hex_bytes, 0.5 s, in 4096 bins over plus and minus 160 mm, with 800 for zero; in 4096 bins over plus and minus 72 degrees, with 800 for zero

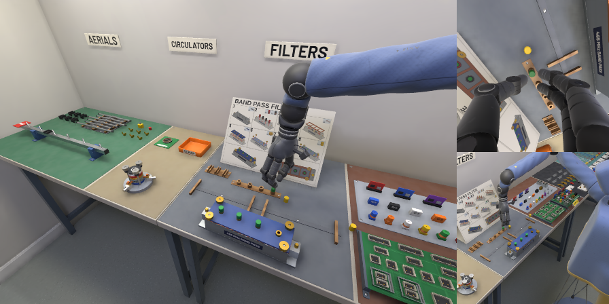R 171 498 547, -8 100 -5, -80 -10 -59, 18, tips 0 -21 177, 15 19 178, -15 20 178. Camera 576, 0 57 82, 100 0 0

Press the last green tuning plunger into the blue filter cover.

8027F786D8008007FFE1C800800800800800800800800800
